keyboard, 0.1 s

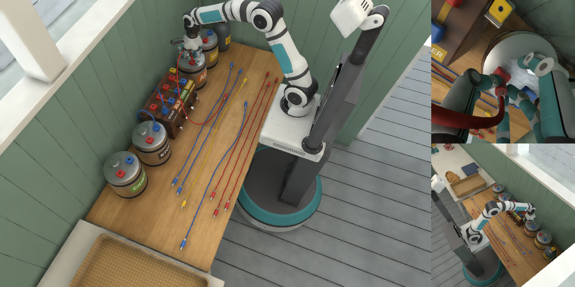R -129 1160 1238, -8 100 6, 59 0 81, 10, tips 0 -17 145, 46 -15 151, 6 8 146, -6 9 146, -45 -15 150. Base. Camera 1395, 0 86 51, 100 0 0

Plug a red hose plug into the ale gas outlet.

> r21 s1 x3
